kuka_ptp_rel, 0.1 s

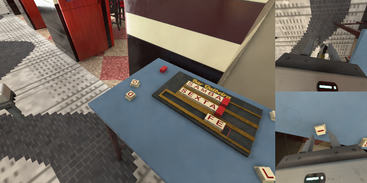R joints 59 88 -77 42 -77 77 149, 257 -738 65, 0 0 -100, 28 96 0, 48. L joints 99 90 -103 122 88 -87 -118, 325 386 122, 0 0 -100, 51 -86 0, 48. Torso joints 414. Base. Head 0 46. Camera 121 0 468, 70 0 -72, 0 -100 0

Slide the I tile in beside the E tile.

R: PTP_REL {A1 -1.40, A2 -0.78, A3 -0.65, A4 -0.92, A5 1.57, A6 -1.43, A7 -0.61}
L: PTP_REL {A1 -0.01, A2 0.08, A3 -0.01, A4 0.00, A5 0.00, A6 0.03, A7 -0.08}
